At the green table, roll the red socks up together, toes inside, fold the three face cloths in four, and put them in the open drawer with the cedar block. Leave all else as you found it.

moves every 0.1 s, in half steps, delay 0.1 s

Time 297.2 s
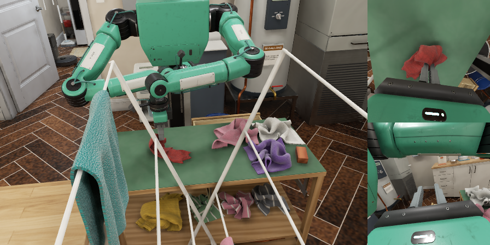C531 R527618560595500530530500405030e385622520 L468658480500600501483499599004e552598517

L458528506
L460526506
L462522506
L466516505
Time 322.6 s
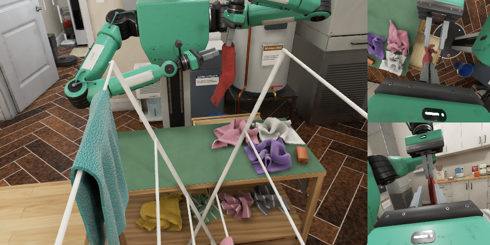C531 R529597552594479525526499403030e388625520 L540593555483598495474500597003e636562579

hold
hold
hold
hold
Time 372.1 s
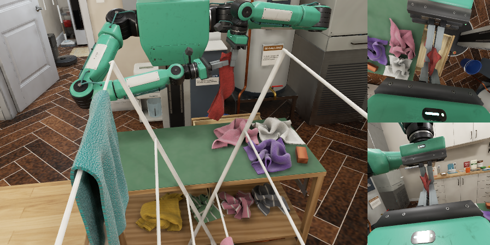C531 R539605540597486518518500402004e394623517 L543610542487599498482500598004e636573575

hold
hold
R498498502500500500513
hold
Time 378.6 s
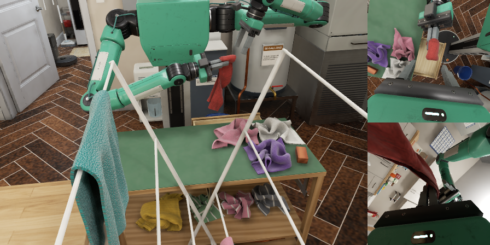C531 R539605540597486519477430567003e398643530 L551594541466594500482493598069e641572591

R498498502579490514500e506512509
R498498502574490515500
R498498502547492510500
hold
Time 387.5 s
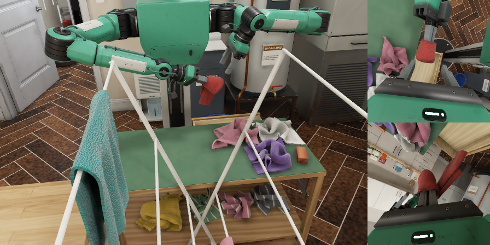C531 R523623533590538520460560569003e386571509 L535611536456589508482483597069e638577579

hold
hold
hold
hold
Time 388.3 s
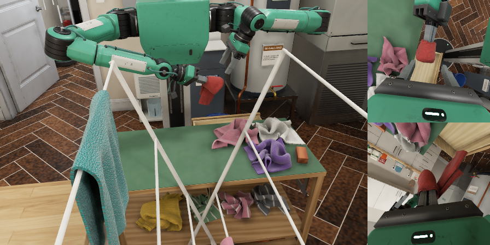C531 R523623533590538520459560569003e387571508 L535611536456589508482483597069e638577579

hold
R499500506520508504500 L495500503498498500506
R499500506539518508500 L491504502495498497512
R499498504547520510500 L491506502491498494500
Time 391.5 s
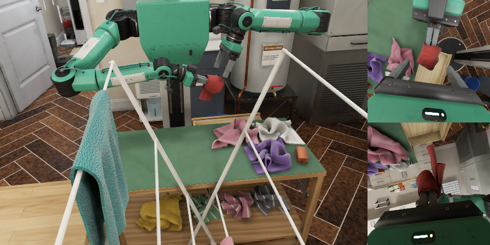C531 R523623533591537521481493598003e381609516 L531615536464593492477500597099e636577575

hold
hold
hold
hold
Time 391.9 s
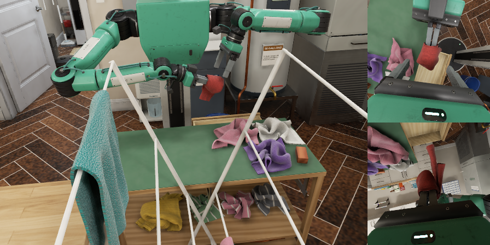C531 R523623533591537521481493598003e380609516 L531615536464593492477500597099e636577575

hold
hold
L492518500
L484536499
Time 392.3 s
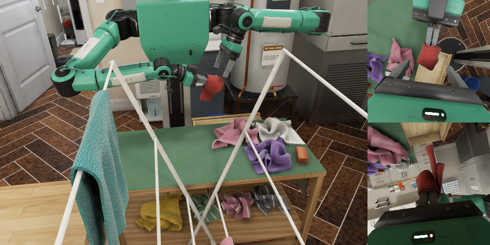C531 R523623533591537521481493598003e380609516 L531615536464593492477500597099e636577575

L480544498
L478542498
L480542500
L482538498500500500484
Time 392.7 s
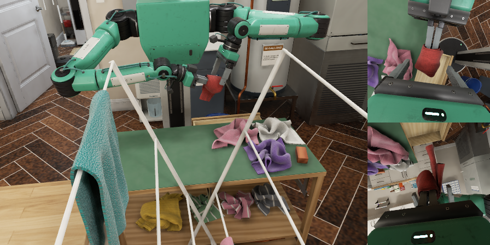C531 R523623533591537521481493598003e381609516 L527625535464593492477500597099e634582570

L488524500
L496506499498500500468
L498498500
L498496500500500500490
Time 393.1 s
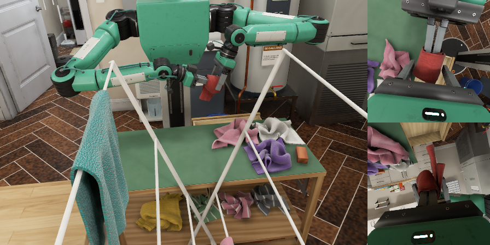C531 R523623533591537521481493598003e381609516 L525630535464593492478500597066e633584569

L498496500500500500490
L498498500500500500490
L500496500500500500490
L500496500500500500490
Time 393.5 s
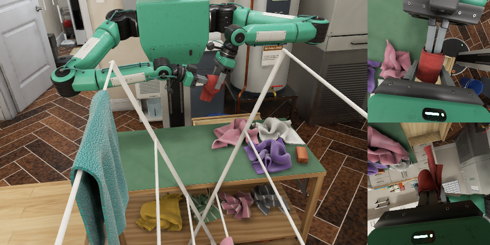C531 R523623533591537521481493598003e380609516 L525629534464593492478500597046e633584569

L498496500500500500490
L498496502500500500490
L498496500500500500490
L498496500500500500490
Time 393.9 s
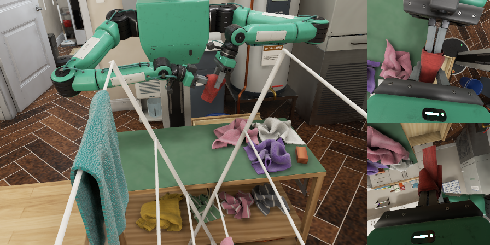C531 R523623533591537520481493598003e380609516 L525629534464593492478499598028e633584568

L498496500498500500491
L498496500498500500490
L498496500500498502490
L496498497500498502491
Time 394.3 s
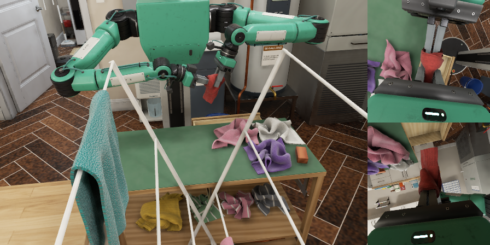C531 R523623533591537520481493598003e380609516 L525629535464593492478500598014e633584569

L496498497498500500493
L496496499498500500493
L496496499500500502494
L496496497500500502494
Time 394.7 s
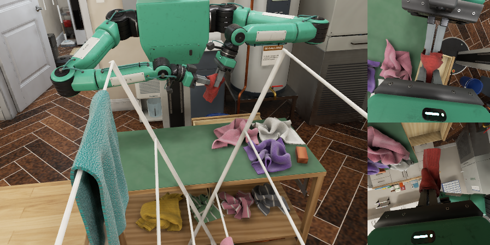C531 R523623533591537520481493598003e380609516 L525629535464593492478500598011e633584569

L496496497498498500494
Le499492496
L496496499498500502500
hold
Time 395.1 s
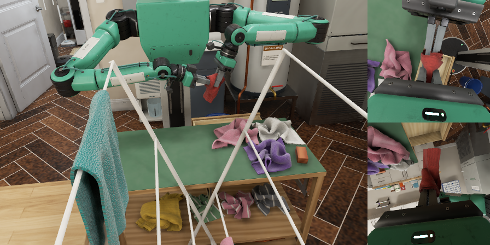C531 R523623533591537520481493598003e380609516 L525629534464593492478499598011e633583568

hold
hold
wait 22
R499500506502500500510
R497500505
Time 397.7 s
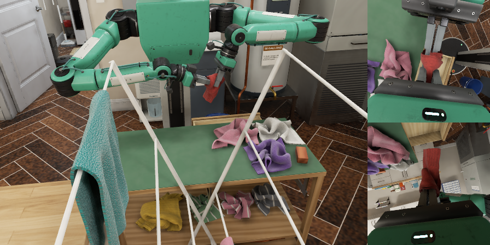C531 R523623533591537520481493598003e380609516 L525629535464593492478500598011e633583569

R497498505
hold
hold
R497500504
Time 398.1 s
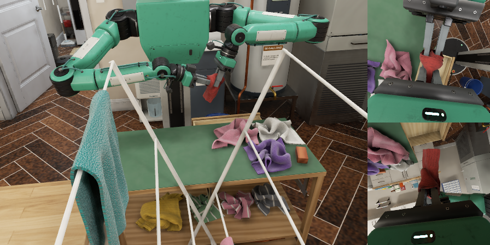C531 R522623533591537520482492598012e379609517 L525629534464593492478500598011e633583569

R489496502 L498498500
R484492501
R480490500
R478490499
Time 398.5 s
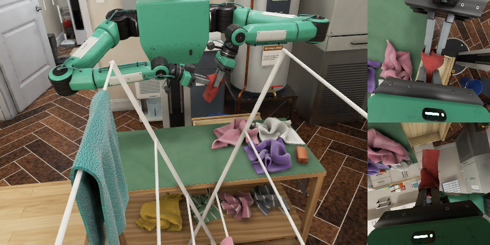C531 R520622533591537520481492598013e377608518 L525629534464593492478500598011e633583569

R476490497
R478488498
R478488498
R476488497
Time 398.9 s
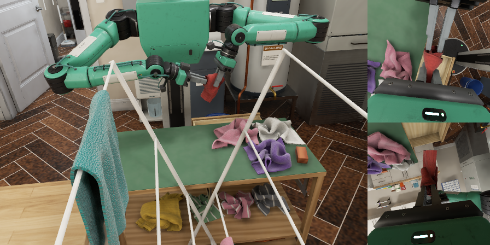C531 R515620532591537520481492598013e372607520 L525629534464593492478500598011e633583569

R460484494
R449478491
R462484494
hold
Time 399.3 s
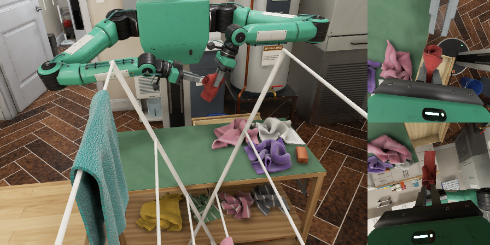C531 R506616530591537520482492598013e364605524 L525629534464593492478500598011e633583569

hold
hold
hold
hold
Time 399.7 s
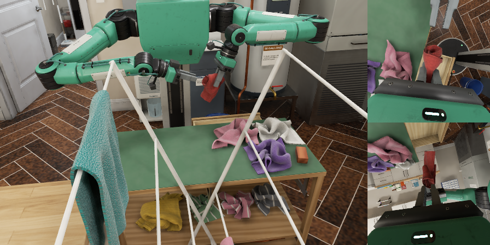C531 R506616529591537520481492598013e364605524 L525629534464593492478500598011e633583569

L501500504502498500500
R499498504 L512518513508488502500
L523538519513476505500
L528548524515470507500
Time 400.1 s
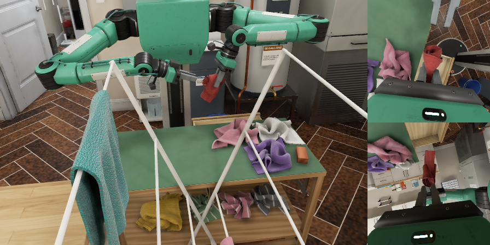C531 R506616530591537520481492598013e364605524 L527632535463593493472496596011e635585573

L529546526517470508500
L528546524517470508500
L526546524517470506500
L518542522516470501500
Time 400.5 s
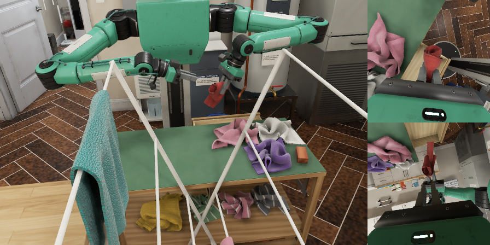C531 R506616530591537520481492598013e364605524 L533642540459591496452482586011e639588585

L510536522513470499500
L504534521511470496500
L503536523513468497500
L505536524513468497500
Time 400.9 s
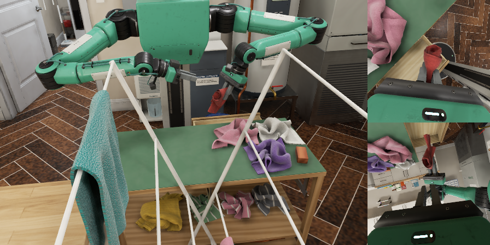C531 R506616530591537520481492598013e364605524 L536651545461592496434475570011e640590589

L505534524513470497500
L506534522513470497500
L506536522513470497500e500506502
L505536524513470497500
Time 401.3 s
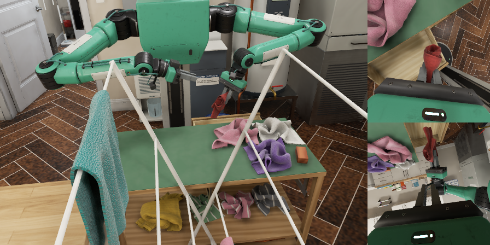C531 R506616530591537520481492598013e364605524 L537659550464593497419470551011e640593590

L505534524513470495500
L501536525510470492500
L499538524509470487500
L499540524509472487500
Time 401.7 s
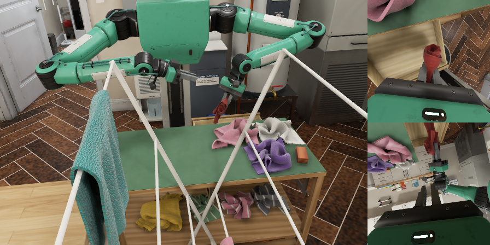C531 R506616530591537520481492598013e364605524 L538668555469595497409471529011e639597590

L497540526509472487500
L496538528509472486500
L498538528507470485500
L498538528507470487500
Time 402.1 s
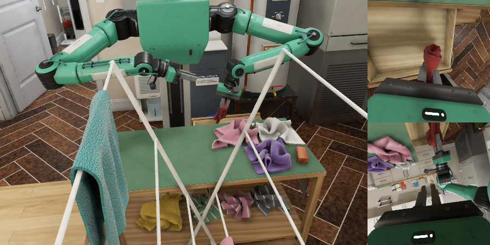C531 R506616530591537520481492598013e364605524 L538677560479598498402479508011e636605586

L498538528507474487500
L496540522506484483500e474540466
L496542511504494482500e468540459
L494542507502498482500e467542463
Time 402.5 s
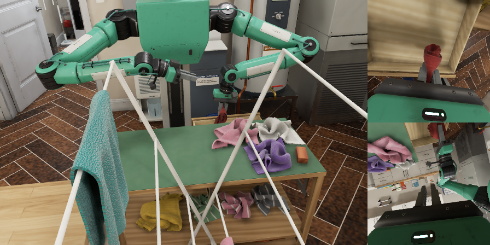C531 R506616530591537520481492598013e364605524 L537686565490600499401490492011e631613580

L494538509502498482500e466540465
L496522507500500488500e478524477
hold
hold
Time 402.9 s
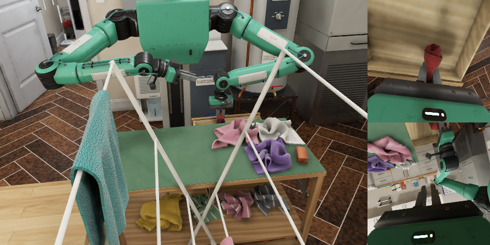C531 R506616530591537520481492598013e364605524 L536692566500600500400500492011e627619575

hold
hold
hold
hold
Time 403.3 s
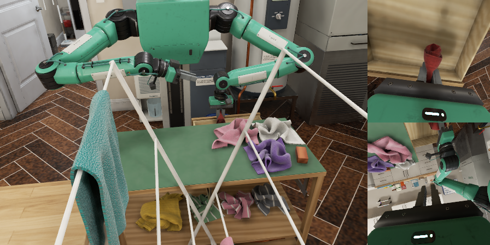C531 R506616530591537520481492598013e364605524 L536692566500600500400500492011e627619576

hold
hold
L500498502500498498500
L498500502
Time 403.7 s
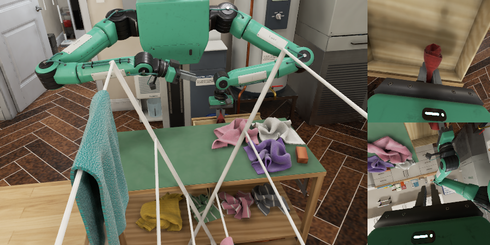C531 R506616530591537520481492598013e364605524 L536692566500600500400500492011e627619575

L489508502500498502500
L484514501499500504500
L482516500499500504500
L481518502499498504500
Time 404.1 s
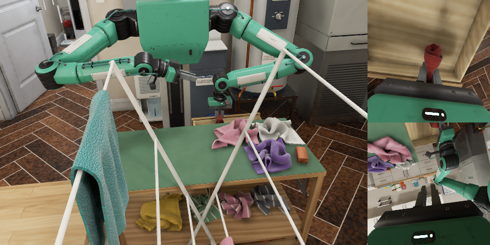C531 R506616530591537520481492598013e364605524 L534694566498600500400498492011e625621575

L479520502499498506500
L480520500499500506500
L482520500499500506500
L481520502499498506500
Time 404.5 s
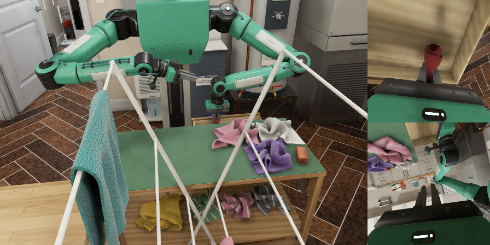C531 R506616530591537520481492598013e364605524 L530699566494600500401494492011e623625575

L479516502498498508500
L480514500500500508500
L480514500500500510500
L480514500498498510500
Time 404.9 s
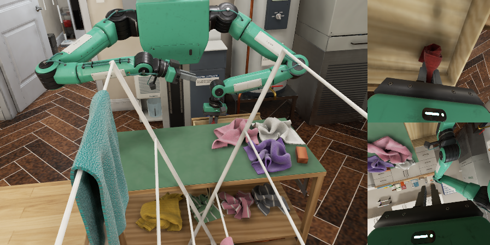C531 R506616530591537520481492598013e364605524 L525703566488599499401488492011e622627575

L478510499498498510500
L475508501500498510500
L477508501500500512500e496504499
L477506501498500512500e498502498
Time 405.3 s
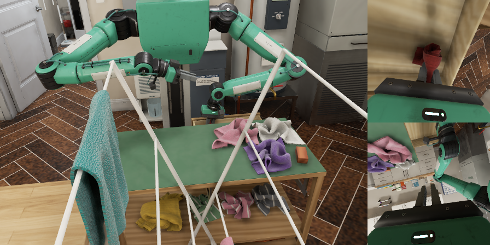C531 R506616530591537520481492598013e364605524 L521706566481598499402480491011e621629576

L478504499497498514500
R500498502 L478502499499498514500
L480500500499500514500
L482500500499500514500
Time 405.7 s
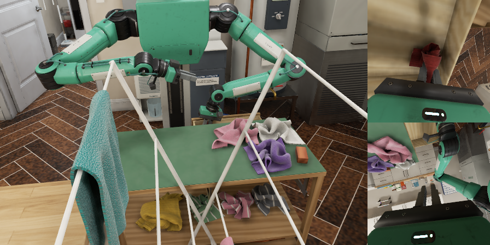C531 R506616530591537520481492598013e364605524 L516707565471596497405471492011e621630577

L488500500
hold
hold
hold
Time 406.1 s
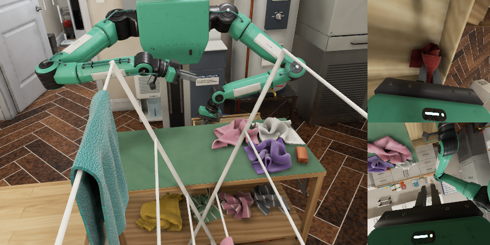C531 R506616530591537520481492598013e364605524 L514707565467594497406467492011e621630577

hold
hold
L502500502
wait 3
L500500502500500500506
hold
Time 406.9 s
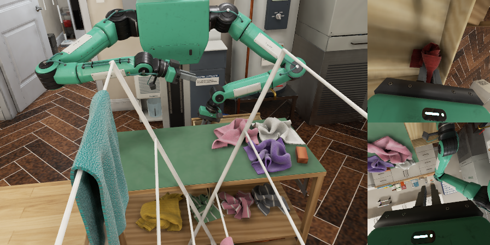C531 R506616530591537520481492598013e364605524 L514707565467594497406467492011e621630578

L500498502500500502510
L502498502500500502503
hold
L500498500500500500497
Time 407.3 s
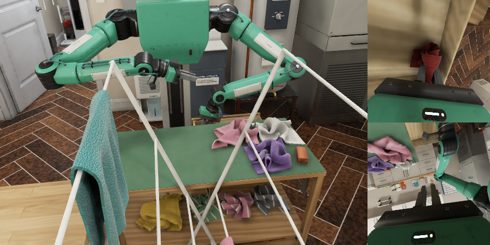C531 R506616530591537520481492598013e364605524 L514707565466594497406466492015e622630578

L500498500500500500506
hold
hold
L500500502
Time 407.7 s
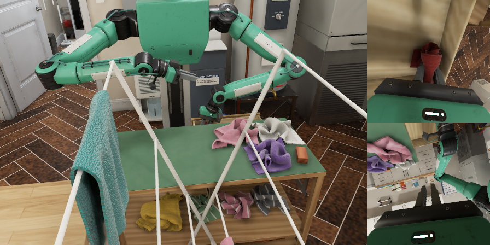C531 R506616530591537520481492598013e364605524 L514707565466594497406466492022e622630578

L500500502500500500504
hold
L502498502
hold
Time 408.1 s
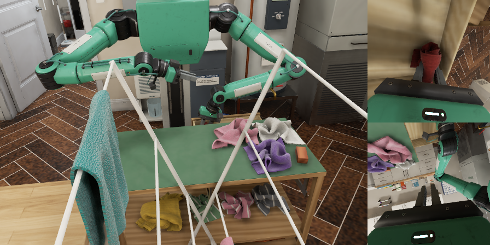C531 R506616530591537520481492598013e364605524 L515707565466594497406466492026e622629578

hold
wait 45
L500500500500500500503
hold
L500498502500500500504
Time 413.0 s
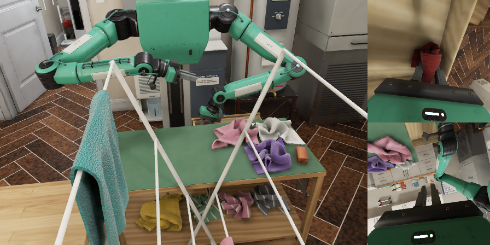C531 R506616530591537520481492598013e364605524 L515707565466594498406466492029e622629578

hold
L502498502500500500503
hold
hold
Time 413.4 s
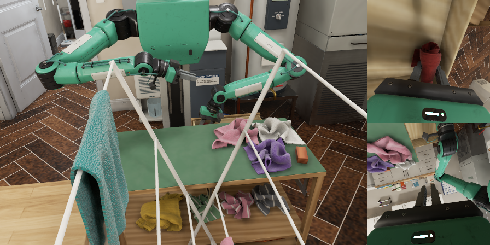C531 R506616530591537520481492598013e364605524 L515707565466594498406466492035e622629578

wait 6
L504498501498500500506
L506498501498500500510
L507500504
L507500504500500500506
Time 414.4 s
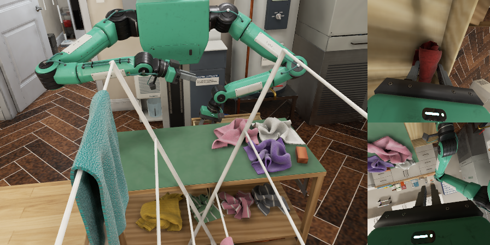C531 R506616530591537520481492598013e364605524 L516707565466594497406466492045e623628579

L506498501
L506498501500500498504
L506498501
L506496501
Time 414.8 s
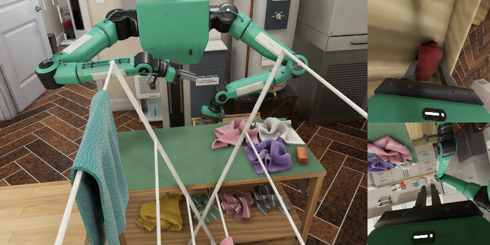C531 R506616530591537520481492598013e364605524 L517707566467594497406467492055e624628580

L508490502
L507482504
L507478504
L507478504500500500503
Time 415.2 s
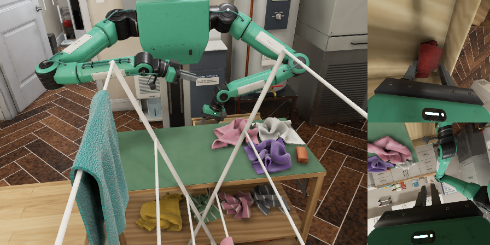C531 R506616530591537520481492598013e364605524 L519704566467594497406467492055e625625581

L505478503e509482498
L506478501e509482496
L508472502
L510468502
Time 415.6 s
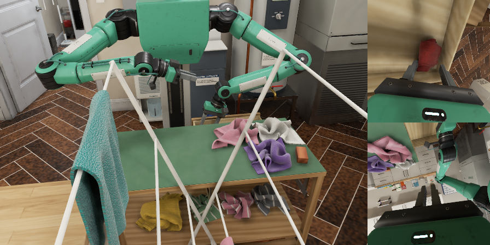C531 R506616530591537520481492598013e364605524 L521700566467594497406466492058e628622581

L512466502
L512468502
L512468502
L508466500
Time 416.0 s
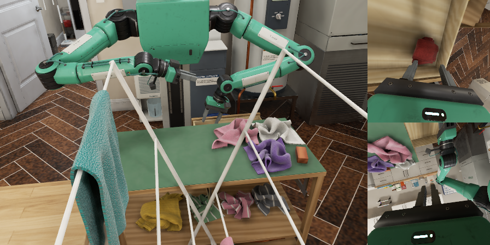C531 R506616530591537520481492598013e364605524 L523692566467594497406466492058e631617583

L506464489503500496500
L502460480506500491500e492482462
L499458475507502487500
L499460475506502489500
